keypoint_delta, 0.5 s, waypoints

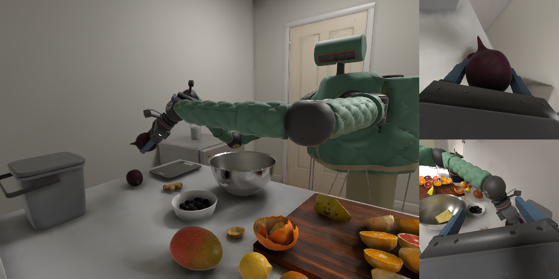R -111 52 1050, -1 14 -99, -88 -47 -6, 110. L -280 200 949, -72 66 21, -8 -39 92, 85. Camera 1283, -1 20 98, 100 5 0

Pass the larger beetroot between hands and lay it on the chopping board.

R463535464548532549621465479 L669463460521429550469467589
